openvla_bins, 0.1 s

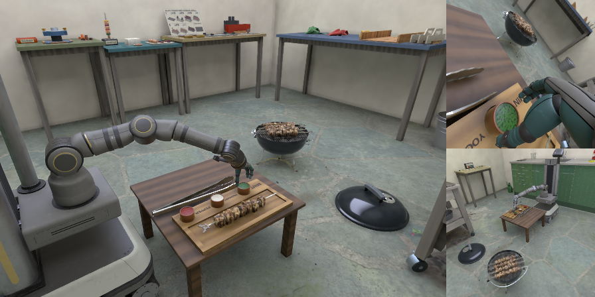R 84 133 1171, 1 90 45, 63 -35 69, 68, tips 13 -1 105, 17 79 105, 3 80 105. Base. Camera 1019, -1 -90 -44

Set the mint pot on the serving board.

122 120 110 128 128 128 215 128 128 128 128 128 128 128 128 128 128 128 128
